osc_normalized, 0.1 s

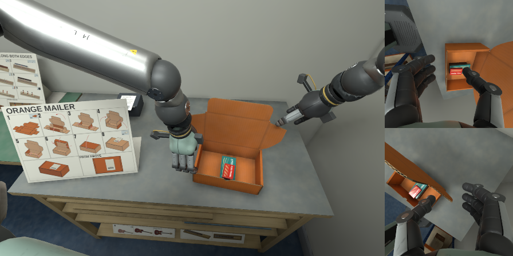R 645 -186 244, 28 35 -90, 70 -71 -5, 54, tips 0 -37 145, 23 35 146, 0 35 146, -23 36 146. L 463 103 184, 14 -14 -98, 99 -3 14, 55, tips 0 37 145, 23 -36 146, 0 -35 146, -23 -35 146. Base. Camera 133 18 685, 66 16 -73, 24 -97 0

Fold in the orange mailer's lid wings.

[0.000, 0.000, 0.000, 0.000, 0.000, 0.000, 0.14, 0.000, 0.000, 0.000, 0.000, 0.000, 0.000, 0.000, 0.000, 0.000, 0.000, 0.000, 0.000, 0.016, 0.041, 0.031, 0.010, -0.040, -0.181, 0.13, 0.000, 0.000, 0.000, 0.000, 0.000, 0.000, 0.000, 0.000, 0.000, 0.000, 0.000, 0.000, 0.000, 0.000, 0.000]
